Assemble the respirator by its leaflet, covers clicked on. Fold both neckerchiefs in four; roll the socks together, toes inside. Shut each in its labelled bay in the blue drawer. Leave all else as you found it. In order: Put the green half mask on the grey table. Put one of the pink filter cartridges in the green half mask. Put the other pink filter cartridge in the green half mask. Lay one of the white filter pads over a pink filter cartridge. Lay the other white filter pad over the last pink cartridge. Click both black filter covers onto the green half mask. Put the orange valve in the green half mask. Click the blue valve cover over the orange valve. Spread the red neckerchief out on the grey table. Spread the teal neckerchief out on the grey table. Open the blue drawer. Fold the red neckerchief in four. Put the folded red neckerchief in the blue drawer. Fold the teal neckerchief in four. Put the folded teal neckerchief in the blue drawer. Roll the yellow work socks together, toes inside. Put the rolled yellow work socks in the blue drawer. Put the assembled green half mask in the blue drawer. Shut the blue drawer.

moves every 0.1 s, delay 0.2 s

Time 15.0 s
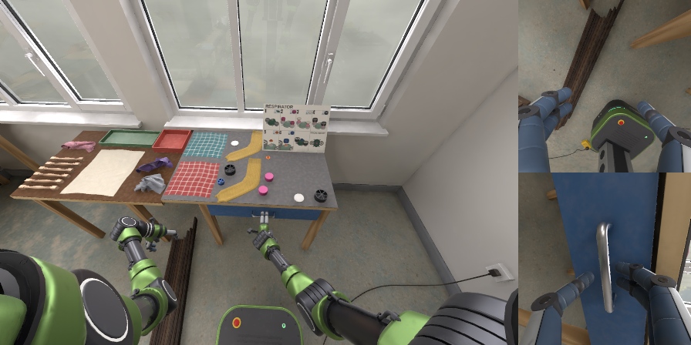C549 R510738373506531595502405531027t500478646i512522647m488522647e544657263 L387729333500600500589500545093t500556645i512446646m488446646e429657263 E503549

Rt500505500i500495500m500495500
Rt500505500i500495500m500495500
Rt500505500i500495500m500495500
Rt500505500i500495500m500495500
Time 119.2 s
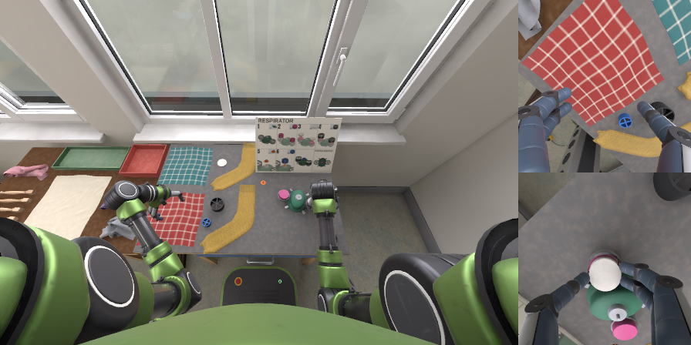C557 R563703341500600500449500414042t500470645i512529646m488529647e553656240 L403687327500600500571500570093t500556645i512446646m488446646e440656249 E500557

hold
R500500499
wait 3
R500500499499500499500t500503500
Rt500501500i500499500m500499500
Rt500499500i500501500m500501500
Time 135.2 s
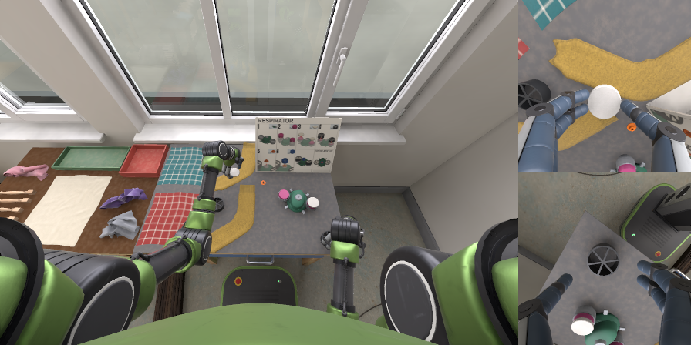C557 R575695299500600500423500436092t500445645i512554646m488554647e544646204 L470693374499600500569501572043t500531645i512471646m488470647e446651278 E500557

L536499479499507499500
L538501482499507500500
L540502485500507500500
L540503486500507500500
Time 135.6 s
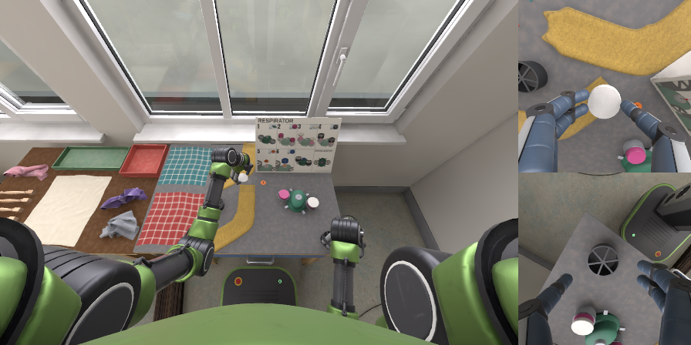C557 R575695300500600500423500436092t500445645i512554646m488554647e544646204 L481693368499600500574501567043t500531645i512471646m488470647e449652274 E500557

L540503486500507500500
L540502487500507499500
L540502487500507499500
L541502487500507499500
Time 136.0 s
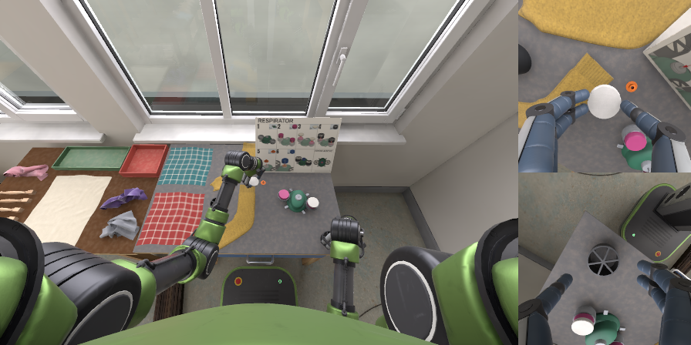C557 R575695300500600500423500436092t500445645i512554646m488554647e544646204 L495694363499600500580501560043t500531645i512471646m488470647e452652273 E500557

L541502487500507500500t500496500m500504499
L540502487500507500500
L540502487500507500500
L539504486500507499500
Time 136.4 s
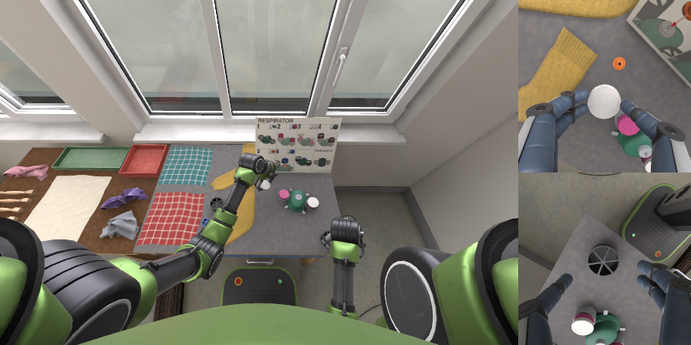C557 R575695300500600500423500436092t500445645i512554646m488554647e544646204 L509695359499600500584501554043t500530645i512471646m488470647e456651274 E500557

L539505487500506499500
L534509488500505499500
L530512490
L522513492500502500500
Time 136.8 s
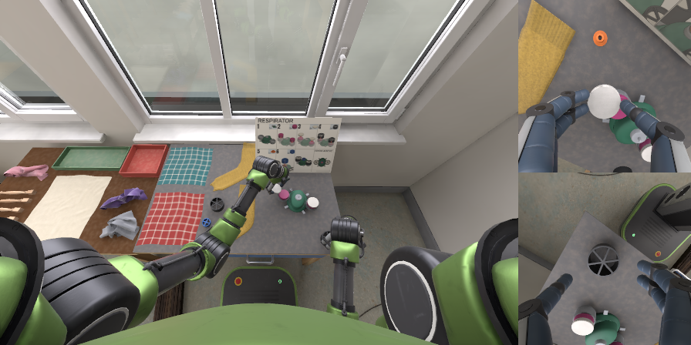C557 R575695300500600500423500436092t500445645i512554646m488554647e543646204 L522697355499600500588501547042t500530645i512471646m488471647e460650275 E500557

L515512495
L508508497
hold
hold
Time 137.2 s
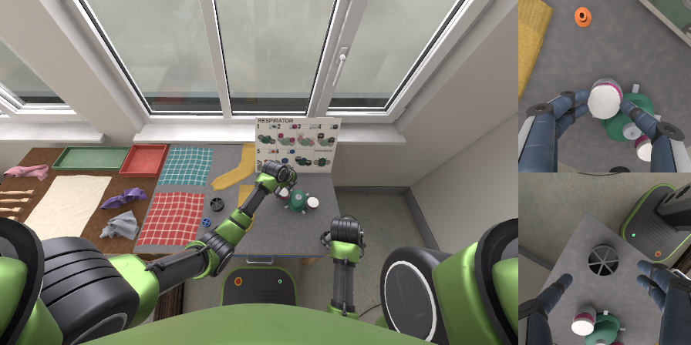C557 R578696298500600500423500436092t500445645i512554646m488554647e546647202 L531702352499600500589501545042t500530645i512471646m488471646e465650274 E500557

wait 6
L499500499
L499501499
L499502499500500499500
L500503499
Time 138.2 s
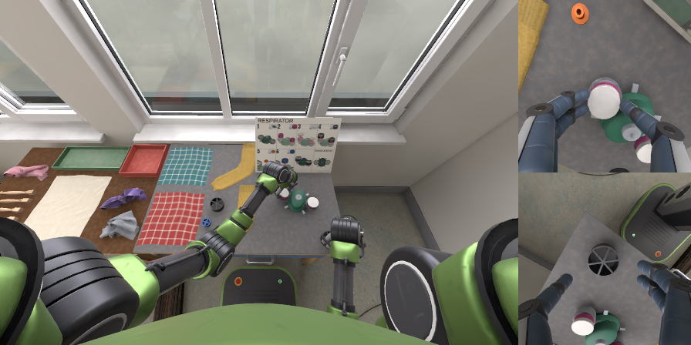C557 R575695300500600500423500436092t500445645i512554646m488554647e543646204 L528702353499600500589501546042t500530645i512471646m488471646e463649275 E500557

L500504499
L500504499
hold
L500501499
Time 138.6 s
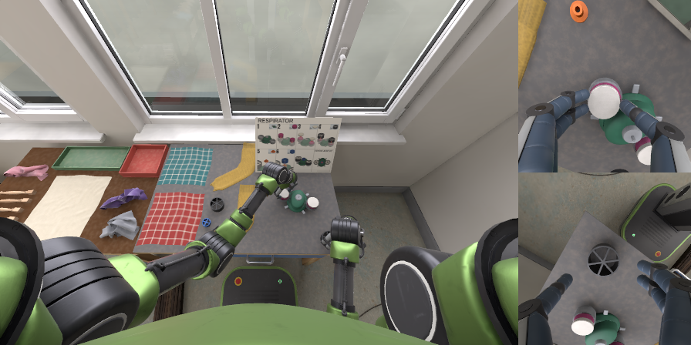C557 R575695300500600500423500436092t500445645i512554646m488554647e543646204 L528703353500600500589500546042t500530645i512471646m488471646e463649275 E500557

hold
L500500499
hold
hold
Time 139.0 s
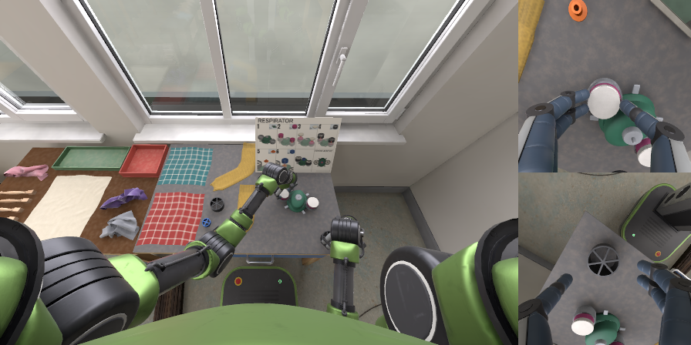C557 R578696298500600500423500436092t500445645i512554646m488554647e546647202 L532705351500600500589500545042t500530645i512471646m488471646e465650274 E500557

Lt500498500i500502500m500502500
L500499499501500500500t500501500i500500501m500501500
Lt500502500i500498500m500498500
L500500499t500503500i500497500m500497500
Lt500504500i500496500m500496500
Lt500508500i500492500m500492500
Lt500512500i500488500m500488500
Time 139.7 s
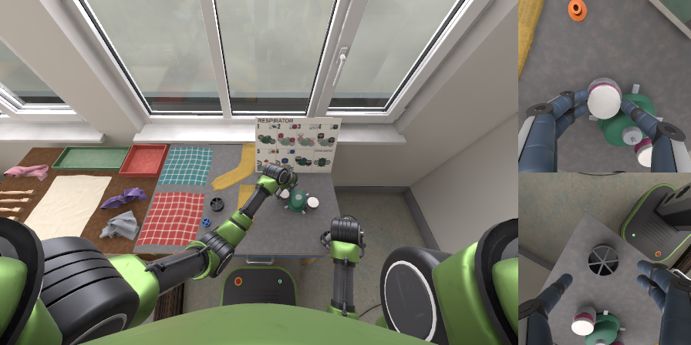C557 R575695300500600500423500436092t500445645i512554646m488554647e543646204 L529704353500600500589500546047t500532645i512469647m488469647e463649275 E500557

hold
Li500493500
hold
hold
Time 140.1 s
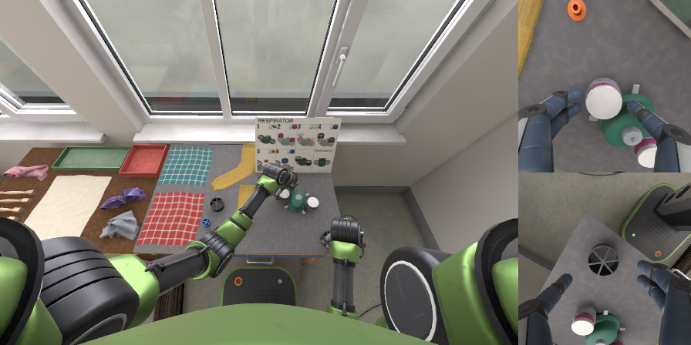C557 R578696298500600500423500436092t500445645i512554646m488554647e546647202 L532705351500600500589500545069t500544645i512458647m488458647e465650273 E500557

Lt500501500m500499500
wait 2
L499494499
L499488500
L498480500
L496476501499499500500
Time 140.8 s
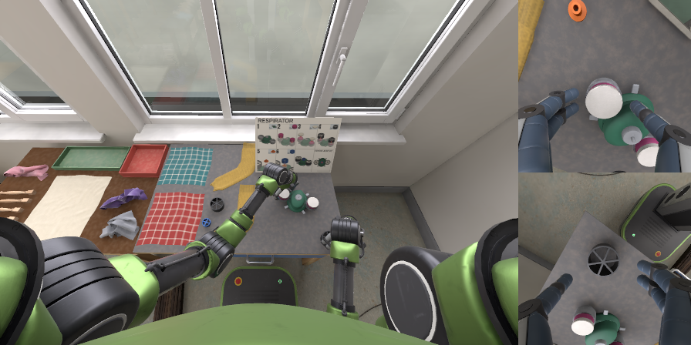C557 R578696298500600500423500436092t500445645i512554646m488554647e546647202 L532703351500600500589500545072t500545645i512456647m488456647e465650273 E500557

L493473502
L490474503
L490479503
L492485502
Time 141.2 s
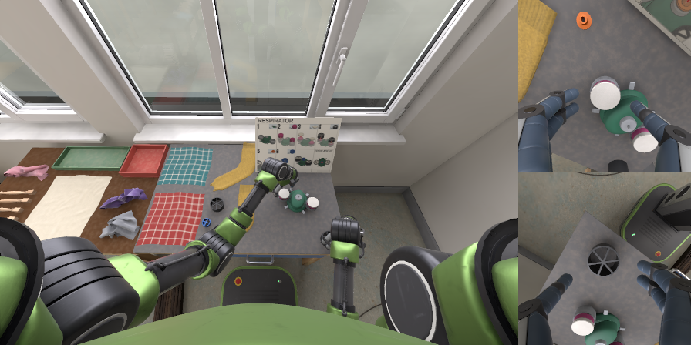C557 R578696298500600500423500436092t500445645i512554646m488554647e546647202 L530695352500600500589500546072t500545645i512456647m488456647e465650274 E500557

L495491501
hold
hold
hold
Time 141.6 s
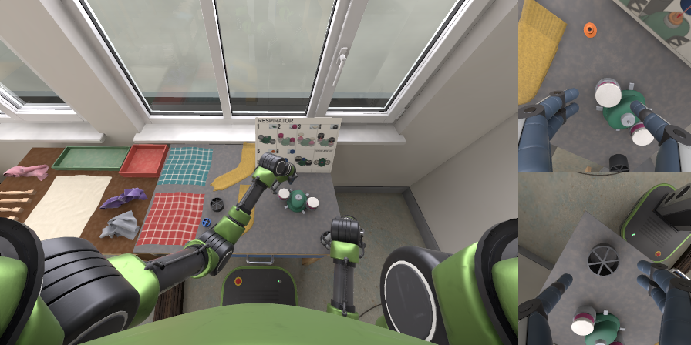C557 R575695300500600500423500436092t500445645i512554646m488554647e543646204 L525690355500600500589500546072t500545645i512456647m488456647e462649276 E500557

L491499498t500504500i500496500m500496500
L481499496t500509500i500491500m500491500
L468500494
L460500493
L454500492
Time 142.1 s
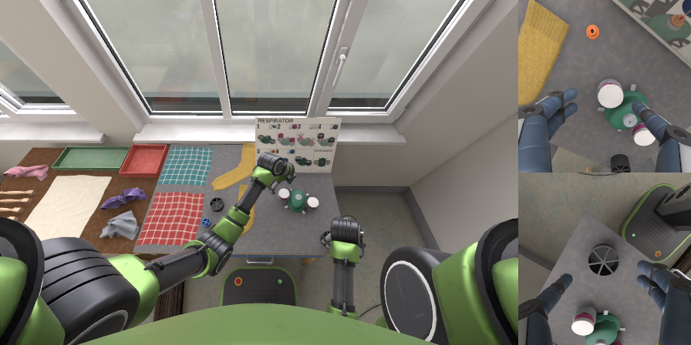C557 R578696298500600500423500436092t500445645i512554646m488554647e546647202 L524691353500600499589500546083t500551645i512451647m488451647e462651272 E500557

L451499491
L450499491500501500500
L449500491
L449500491
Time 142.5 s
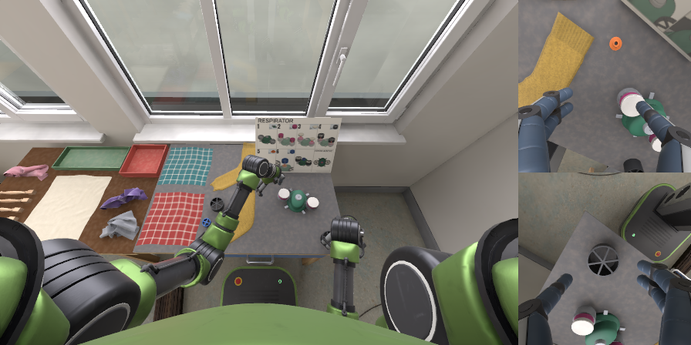C557 R575695300500600500423500436092t500445645i512554646m488554647e543646204 L506690352500600500589500546089t500554645i512447647m488447647e452653267 E500557

L449500491
L450499491
L450500490
L450500490
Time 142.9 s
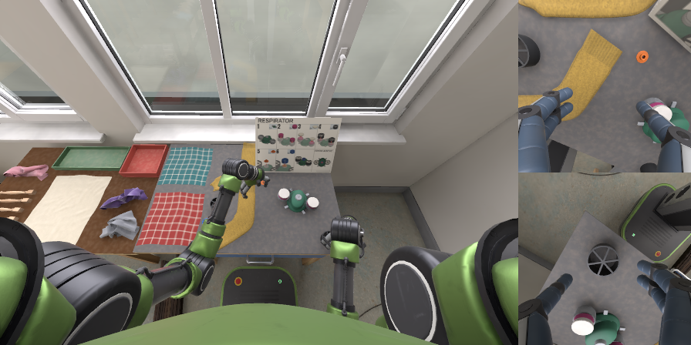C557 R575695300500600500423500436092t500445645i512554646m488554647e544646204 L489690349501600500589500546090t500554645i512447647m488447647e446655261 E500557

L450500491
L449499491
L449500491
L450501491
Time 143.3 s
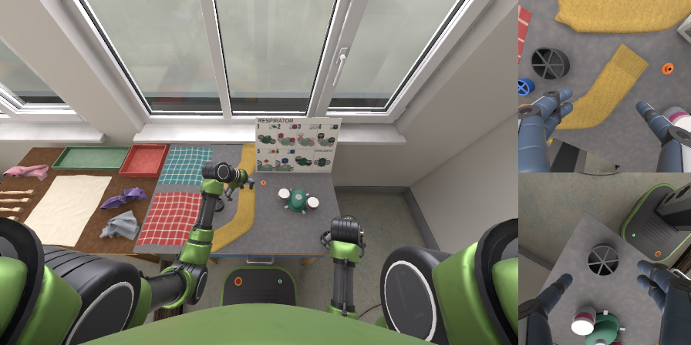C557 R575695300500600500423500436092t500445645i512554646m488554647e544646204 L472690346501600500589499546090t500554645i512447647m488447647e443656255 E500557

L451503491
L457510492
L465516494
L475519496
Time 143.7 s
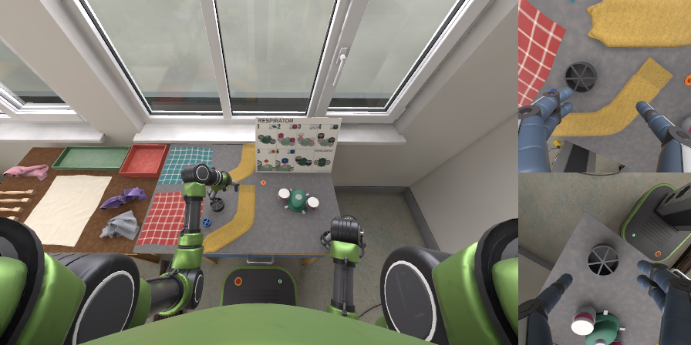C557 R575695300500600500423500436092t500445645i512554646m488554647e544646204 L455691344501600500589499546090t500554645i512447647m488447647e442656252 E500557

L482517497
L490511498
hold
L499501499
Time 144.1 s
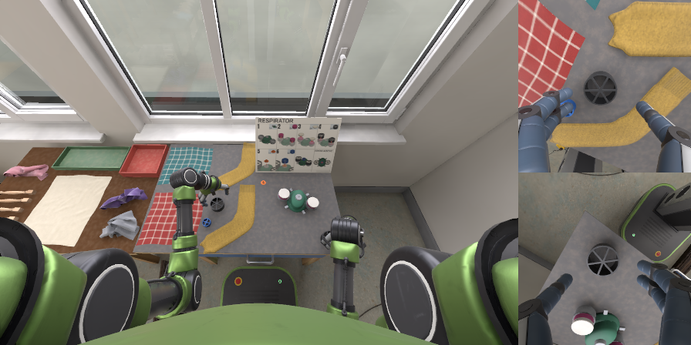C557 R575695300500600500423500436092t500445645i512554646m488554647e544646204 L446697343501600500589500546090t500554645i512447647m488447647e442656251 E500557

hold
L500500499501500500500
hold
hold
hold
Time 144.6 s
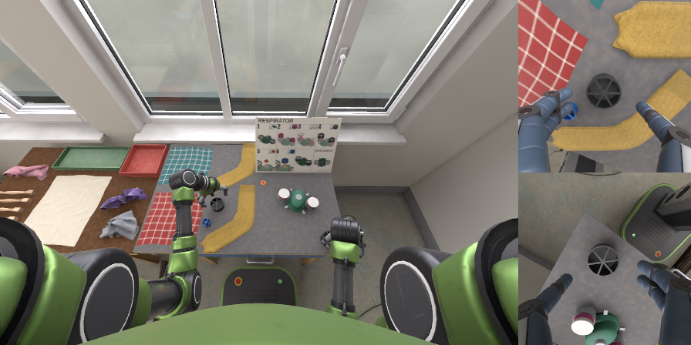C557 R575695300500600500423500436092t500445645i512554646m488554647e544646204 L446698342500600500589500546090t500554645i512447647m488447647e442656250 E500557

R500501499500499500500t500501500i500499500 L500501499500501500500t500498500i500501500m500501500
R500502499500498500500t500505500i500496500m500497500 L500502499t500495500i500503500m500504500
Rt500504500 L500504499500503500500t500498500i500501500m500501500
Rm500498500 L500505499500503500500t500495500i500504500m500504500
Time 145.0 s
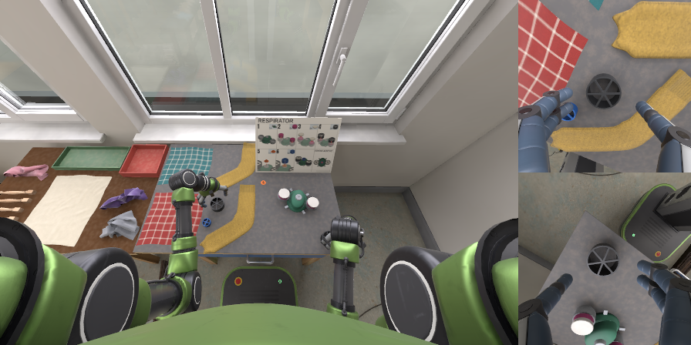C557 R575695300500600500424500436090t500446645i512553646m488554647e544646204 L446698342500600500589500545087t500552645i512448647m488448647e442656250 E500557

Rt500505500i500495500m500496500 Lt500499500i500501500m500501500
Rt500501500i500499500m500498500 Lt500501500i500501500
Lt500501500
Rt500498500 Lt500501500
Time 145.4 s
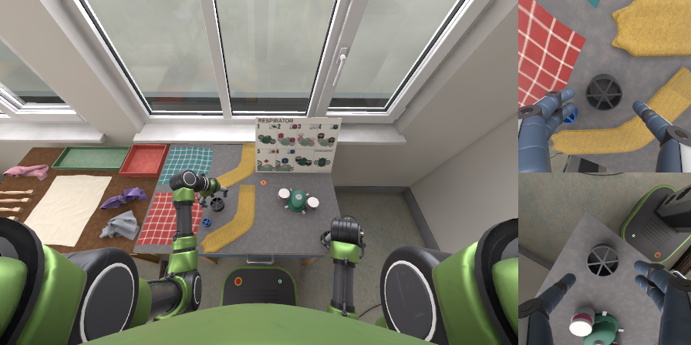C557 R575696300500600500424500435081t500451645i512548646m488550647e543646204 L446700342500600500590500543083t500550645i512450647m488451647e442656250 E500557

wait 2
R501503500500501500500 L501502499500502500500
R501507500500502500500 L501504499500503500500
R502512500500504500500 L501506498500504500500
R502515499500505500500 L501507498500504500500
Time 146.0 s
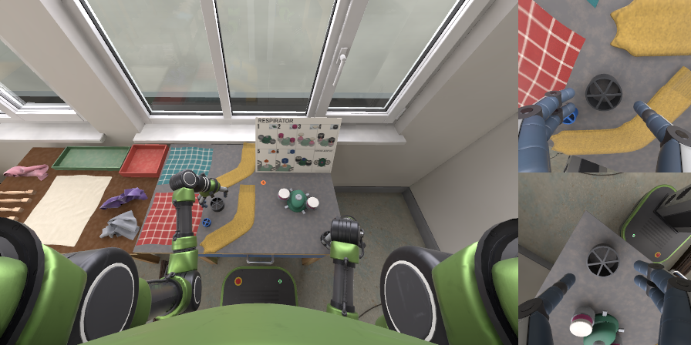C557 R575697300500600500423500436083t500449645i512549646m488550647e543646204 L446701342500600500591500541083t500550645i512450647m488451647e442656250 E500557

R502517499500505500500 L501509498500505501500
R502518499500505500500 L501512498500505501500
R501519500500504500500 L500514498
R501519500 L500515498500502500500
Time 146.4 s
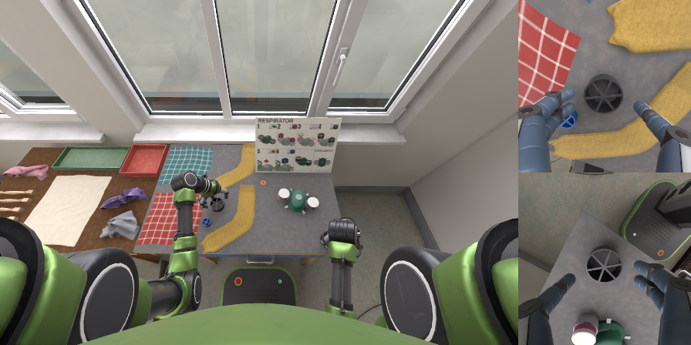C557 R576702300500600500420500440083t500449645i512549646m488550647e544646205 L446704342500600500593500536083t500550645i512450647m488451647e442656250 E500557

R500518500 L500515499
R500516499 L500514499
R500513499 L500511500
R500509499 L500508499
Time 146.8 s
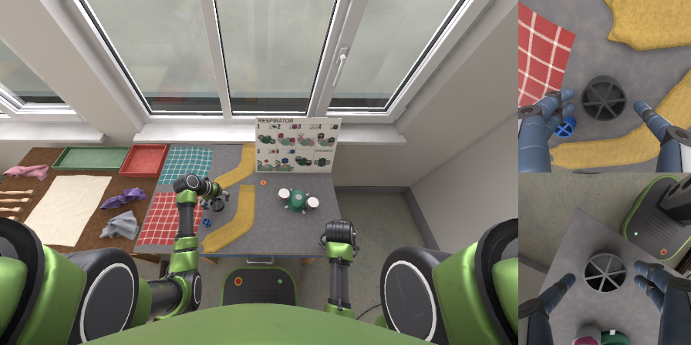C557 R576708300500600500419500442083t500449645i512549646m488550647e544647205 L446709342500600500594500534083t500550645i512450647m488451647e442656250 E500557

hold
R500502499
hold
hold
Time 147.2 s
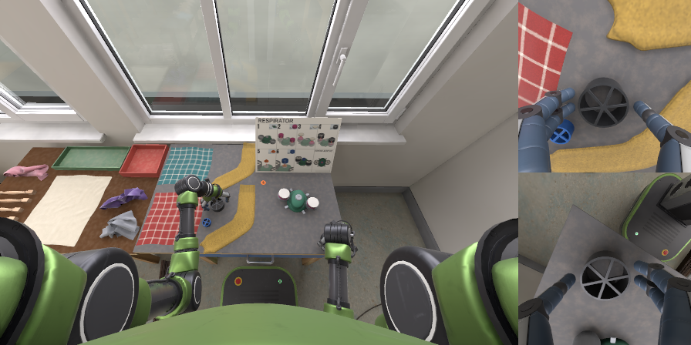C557 R576711300500600500419500442083t500449645i512549646m488550647e544647206 L446711342500600500594500534083t500550645i512450647m488451647e442656250 E500557

hold
R500500499500501499500t500504500i500495500m500496500 Lt500496500i500504500m500504500
Rt500512500i500488500m500488500 L500500500t500488500i500512500m500512500
Rt500512500i500488500 Lt500488500m500512500
Rt500512500i500488500m500488500 Lt500488500i500512500m500512500
Rt500501500i500499500m500499500 Lt500498500i500501500m500501500
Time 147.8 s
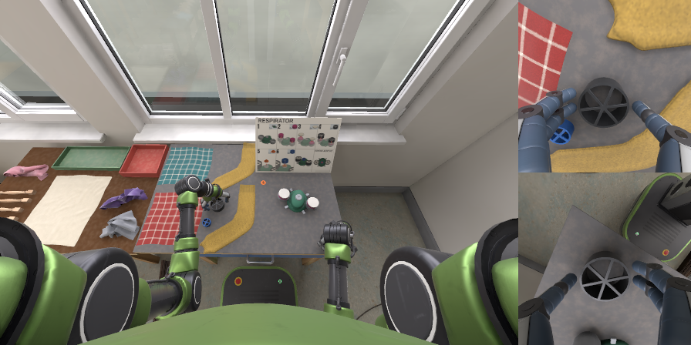C557 R576711300500600500418500443065t500459645i512540646m488541647e545647205 L446711342500600500594500534065t500541645i512459647m488459647e442656250 E500557

Rt500506499i500496499m500496499 Lt500494499i500504499m500504499
Rt500512498i500492499m500492499 Lt500488498i500509499m500509499
Rt500516497i500488498m500488498 Lt500484497i500512498m500512498
hold
Rt500516497i500486498m500486498 Lt500484497i500514498m500514498
hold
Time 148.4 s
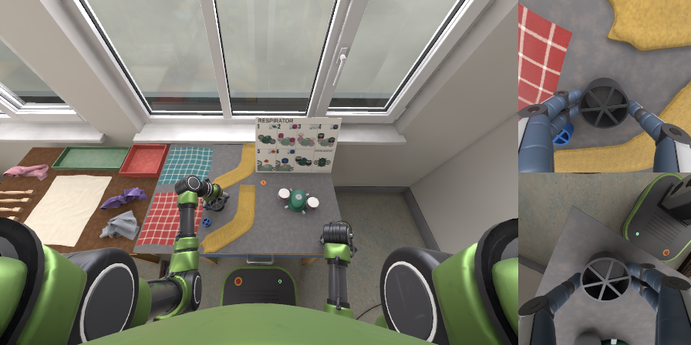C557 R576711300500600500418500443056t500463645i512536646m488538646e545647205 L446711342500600500594500534057t500537645i512462646m488463646e442656250 E500557

hold
R500494500t500513498i500489499m500488499 L500490499t500487498i500511499m500511499
R500488500t500511499i500490499m500490499 L501480499t500489499i500510499m500510499
R500481501t500510499i500491499m500491499 L502469499500500499500t500490499i500509499m500509499
R500477501t500509499i500492499 L504463499m500508499
R500474501m500492499 L513463500500499499500t500491499i500508499
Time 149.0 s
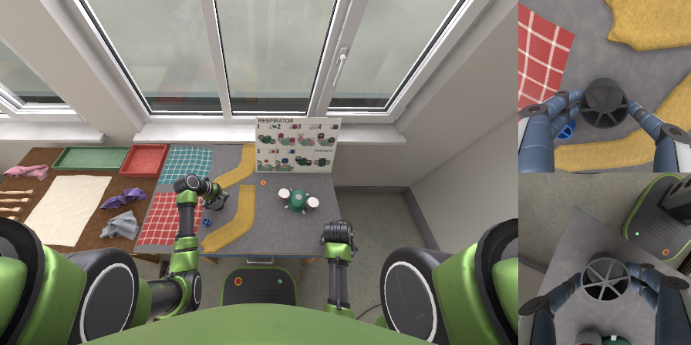C557 R576708300501600500418500442057t500463645i512536646m488537647e545647205 L446706342500600500594500534058t500537645i512462647m488463646e442656250 E500557

R500472502t500509499i500493499 L525469502
R499473506501499501500m500493499 L537480504500498500500i500507499m500507499
R497476511 L544489506t500491499
R495483518500499501500 L548496506500498500500
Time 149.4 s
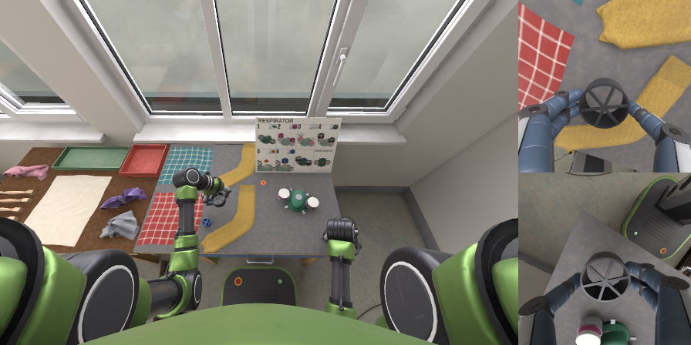C557 R576699301500600500418500442057t500463645i512536646m488537647e545647206 L453695342500600500593500536058t500538645i512462647m488463646e442656252 E500557

R493490523500498500500t500508499 L549498507
R492495526500498500500 L549499506500498499500t500492499
R491498527500497500500 L549499506501498499500
R491499527 L549498506501498499500
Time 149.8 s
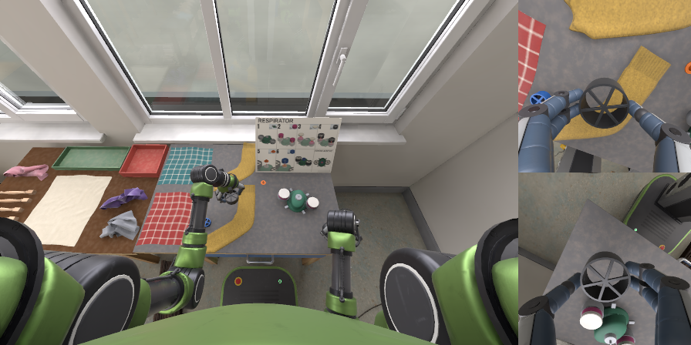C557 R574695308500600501420500441057t500462645i512536646m488538647e548650213 L470694345500600500593500537058t500538645i512462646m488463646e443656255 E500557

R491498527500498500500 L549498506500498499500
R491499527500498500500 L549499506500498499500
R492498527500497500500 L549498506500498500500
R492499527 L549499506501498500500
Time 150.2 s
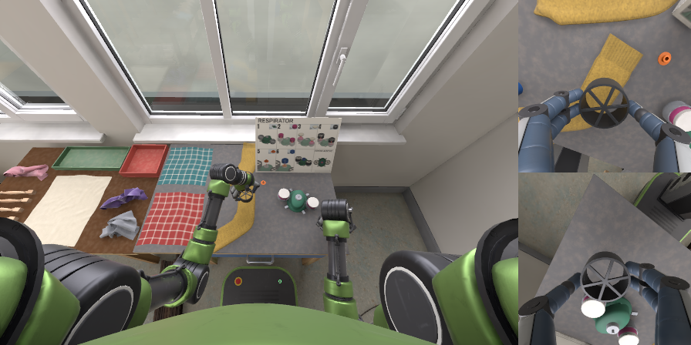C557 R571694318500600500421500439057t500462645i512536646m488538647e551653222 L486694347500600500592500540058t500538645i512462646m488463646e446655259 E500557

R491498527501497501500 L549498506501498499500
R491499527 L548498506501498499500
R491499527501497500500 L548498506500498499500
R491500527 L549499506500498499500
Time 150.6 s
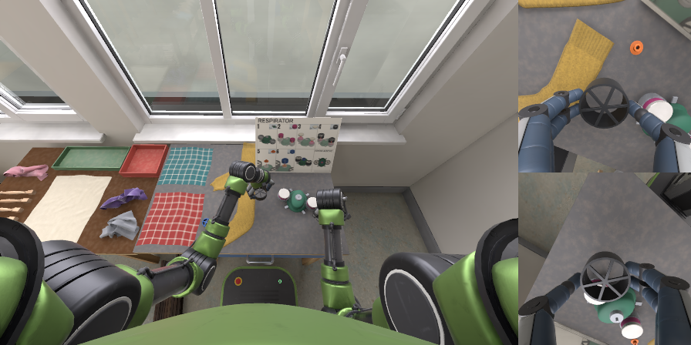C557 R568694327500600500423500436057t500462645i512536646m488538647e552655231 L503694349500600500591500542058t500538645i512462646m488463646e451654265 E500557

R491502526500498500500 L548500506
R491505523 L544503505
R492508520 L538506504500499500500
R494508515 L530509502
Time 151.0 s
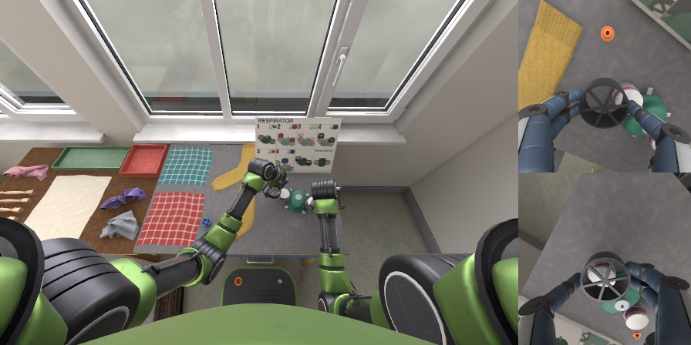C557 R565695336500600500425500434057t500462645i512536646m488538647e553656240 L519694352500600500590500544058t500538645i512462646m488463646e458651272 E500557

R495507511 L522509502
R497504506 L513506500
L505502500
hold
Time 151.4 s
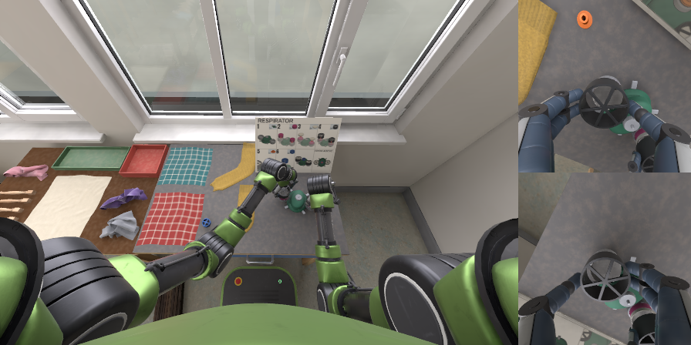C557 R567699339500600500424500435057t500462645i512536646m488538647e555657242 L531698351500600499590500544058t500538645i512462646m488463646e465650273 E500557

L499499499501500499500
hold
hold
hold
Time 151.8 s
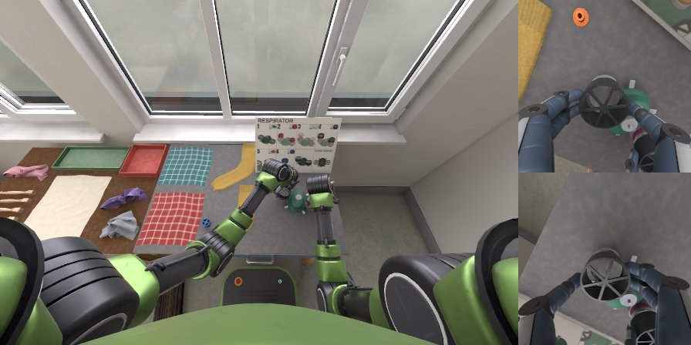C557 R564698341500600501425500434057t500462645i512536646m488538647e552656244 L528697353501600500590499544058t500538645i512462646m488463646e462649275 E500557

hold
hold
R498499499
hold
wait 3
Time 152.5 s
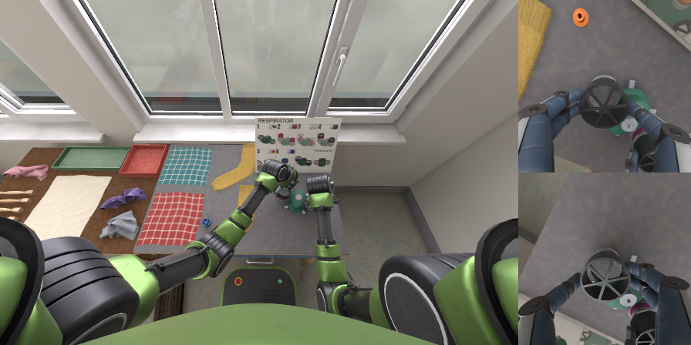C557 R566699339500600501424500435057t500462645i512536646m488538647e555657242 L531698351501600500590499544058t500538645i512462646m488463646e465650273 E500557

R500500499 L500501499
R499501499 L500502499
R499503499 L500503499500500501500
R499504499499499499500 L500504499
R499504499 L500504499
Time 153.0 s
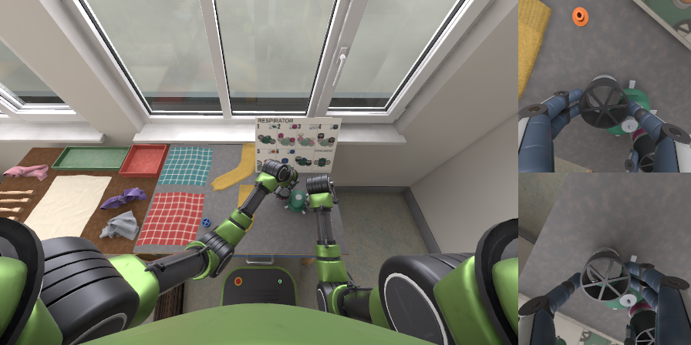C557 R563698341500600501425500434058t500462645i512536646m488538647e552656244 L528698353500600500590500544058t500538645i512462646m488463646e462649275 E500557

R499504499 L499505499
R499504499 L499505499
R499505499 L499506498
R499505499 L499505499
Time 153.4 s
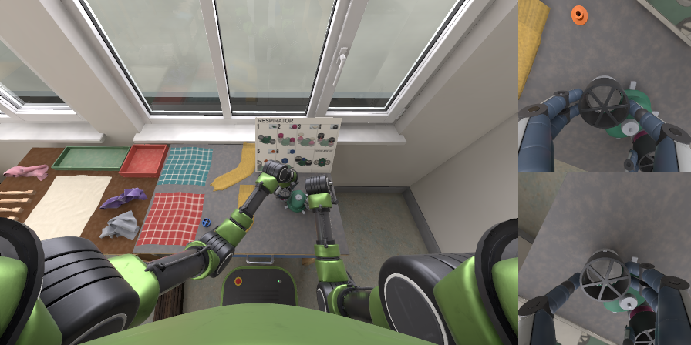C557 R566701339500600500425500434058t500462645i512536646m488538647e555657242 L531701351500600500590500544059t500538645i512462646m488463646e465650273 E500557

R500505499 L499505499
R500504499 L499504499
R500504499 L500504499
L500504499
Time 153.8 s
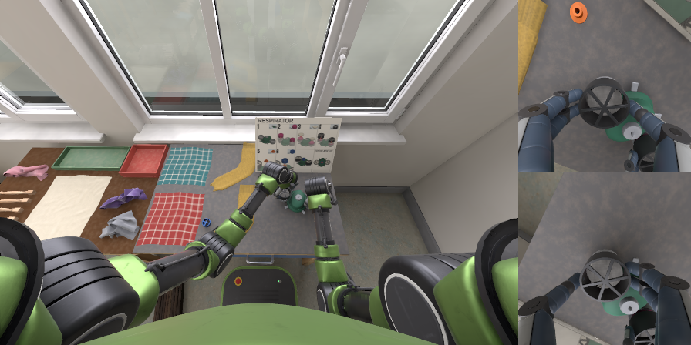C557 R563702341500600500425500434058t500462645i512536646m488538647e552656244 L528702353500600500590500544059t500538645i512462646m488462646e462650274 E500557

R499502499
hold
hold
hold
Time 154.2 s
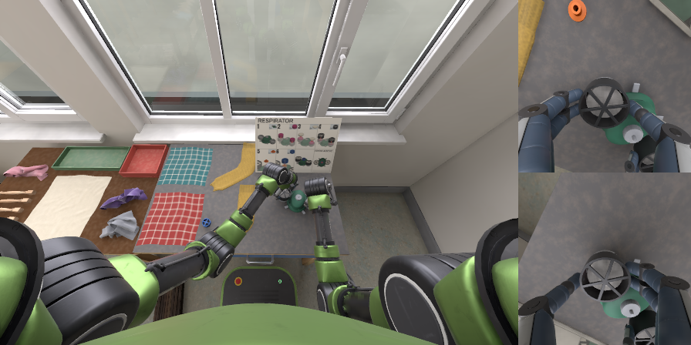C557 R566704339500600500425500434058t500462645i512536646m488538647e555657242 L532704351500600500590500544059t500538645i512462646m488462646e465650273 E500557

hold
L499500499
R500500499
L499501499
R500501499
R499501499 L499501499
R499501499
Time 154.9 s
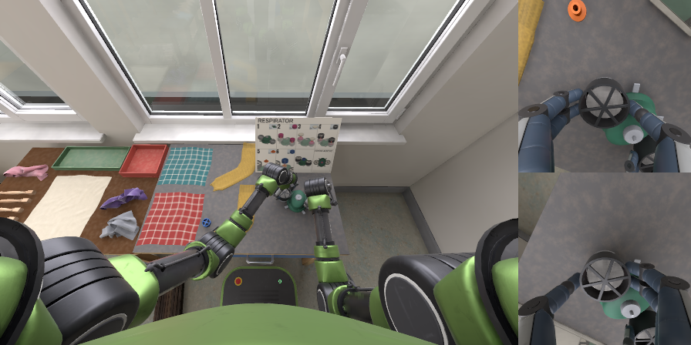C557 R566704339500600500425500434058t500462645i512536646m488538647e555657242 L531705351500600500590500544059t500538645i512462646m488462646e465650273 E500557

R499501499 L499501499
L500501499
R499501499 L500501499
R500501499 L500501499
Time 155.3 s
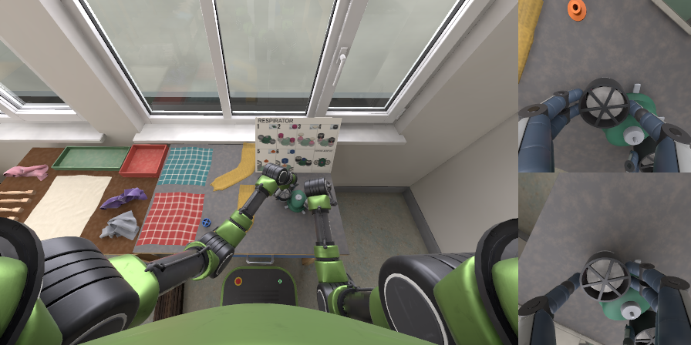C557 R566705339500600500425500434058t500462645i512536646m488538647e555657241 L531705351500600500590500544059t500538645i512462646m488462646e465650273 E500557

R500501499501501500500
R500501499 L499501499
R499501499 L499501499
R499501499500500500500 L499501499
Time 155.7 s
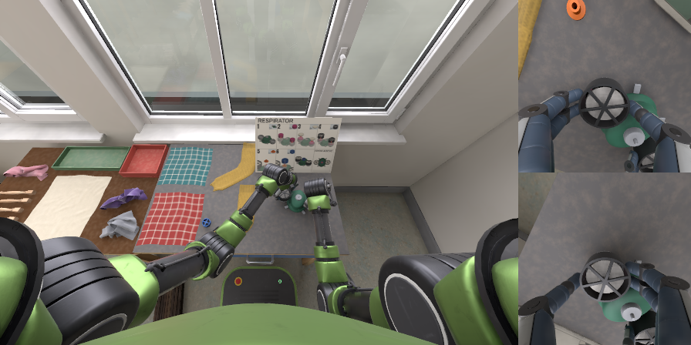C557 R566706339500600500425500434058t500462645i512536646m488538647e555657241 L532706351500600500590500544059t500538645i512462646m488462646e465650273 E500557

R499501499 L499501499
L499501499
R500501499 L499501499
R499501499 L499501499
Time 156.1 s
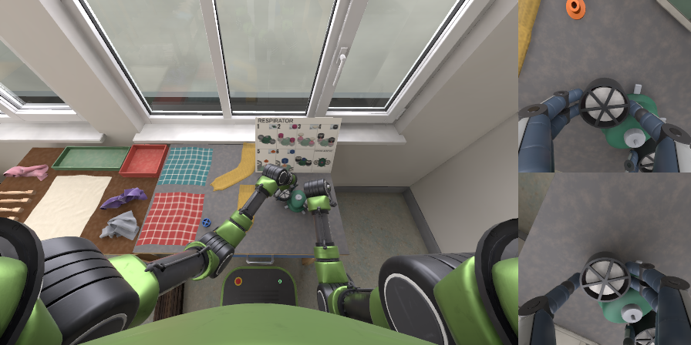C557 R566706339500600500425500434058t500462645i512536646m488538647e555657241 L531706351500600500590500544059t500538645i512462646m488462646e465650273 E500557

R499502499 L499502499
hold
R500502499 L499502499
R499499499 L499499499
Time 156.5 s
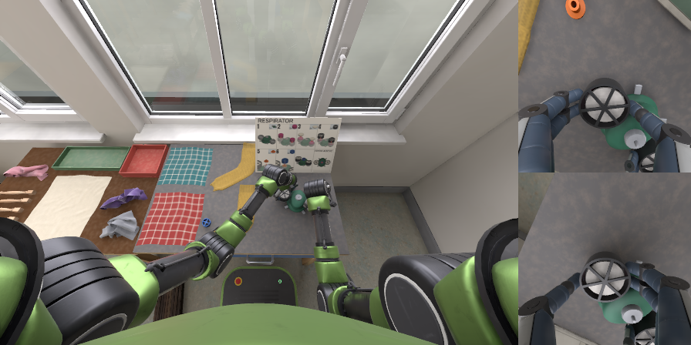C557 R563706341500600500425500434058t500462645i512536646m488538646e552656243 L528706353500600500590500544059t500539645i512462646m488463646e462650274 E500557

hold
hold
hold
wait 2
Rt500514498i500490499m500490499 Lt500486498i500510499m500510499
